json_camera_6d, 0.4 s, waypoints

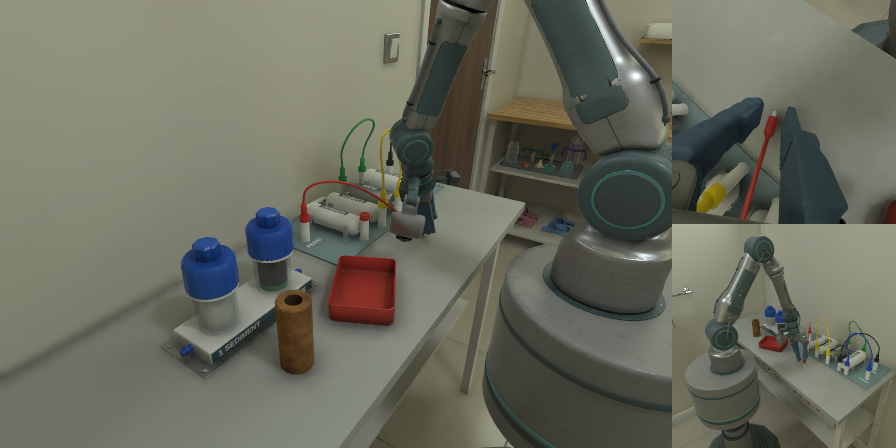R 220 8 994, 29 69 66, -24 72 -65, 27. Base. Camera 508, 0 -89 -46
{"arm": {"position": [0.220, 0.008, 0.994], "rotation": [0.929, -0.029, -0.370, -0.237, 0.720, -0.652], "gripper": 0.027}, "base": [0.000, 0.000, 0.000]}

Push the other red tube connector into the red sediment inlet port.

{"arm": {"position": [0.198, 0.018, 1.015], "rotation": [0.857, -0.061, -0.512, -0.306, 0.738, -0.601], "gripper": 0.027}, "base": [0.000, 0.000, 0.000]}
